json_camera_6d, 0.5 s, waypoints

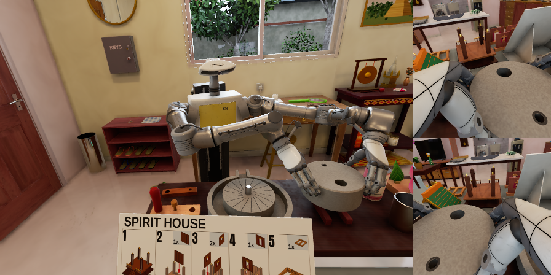R 378 148 699, 67 72 17, -22 41 -88, 104, tips 7 -24 127, 16 122 130, 3 115 135, -11 107 131. L 507 143 684, -42 82 40, 5 -42 91, 104, tips 8 14 131, 15 -120 131, 3 -111 135, -11 -106 131. Base. Camera 570, -7 -91 -41
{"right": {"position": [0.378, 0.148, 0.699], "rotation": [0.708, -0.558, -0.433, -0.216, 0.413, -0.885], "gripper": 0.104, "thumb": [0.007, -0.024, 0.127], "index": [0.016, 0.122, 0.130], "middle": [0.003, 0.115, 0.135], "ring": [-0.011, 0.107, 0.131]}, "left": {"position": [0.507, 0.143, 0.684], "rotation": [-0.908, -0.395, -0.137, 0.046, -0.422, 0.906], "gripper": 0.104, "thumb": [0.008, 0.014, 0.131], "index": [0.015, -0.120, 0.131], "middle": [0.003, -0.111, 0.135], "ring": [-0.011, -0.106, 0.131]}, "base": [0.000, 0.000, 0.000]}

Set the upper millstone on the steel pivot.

{"right": {"position": [0.386, 0.113, 0.685], "rotation": [0.721, -0.565, -0.400, -0.177, 0.408, -0.896], "gripper": 0.104, "thumb": [0.008, -0.002, 0.135], "index": [0.024, 0.108, 0.137], "middle": [0.007, 0.110, 0.136], "ring": [-0.011, 0.107, 0.131]}, "left": {"position": [0.483, 0.112, 0.675], "rotation": [-0.907, -0.392, -0.150, 0.027, -0.409, 0.912], "gripper": 0.099, "thumb": [0.010, -0.032, 0.135], "index": [0.023, -0.090, 0.139], "middle": [0.007, -0.100, 0.136], "ring": [-0.011, -0.107, 0.131]}, "base": [0.000, 0.000, 0.000]}
